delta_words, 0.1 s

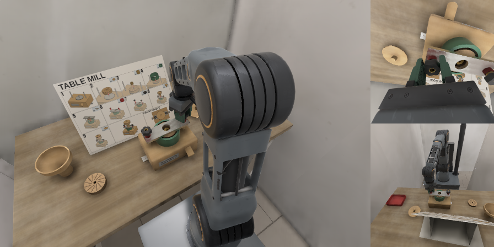R -7 499 466, 0 100 1, -57 1 -82, 31. Base. Camera 662, 0 76 65, 100 0 0

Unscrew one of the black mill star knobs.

R right 0 ccw 4 close 31 B500500500
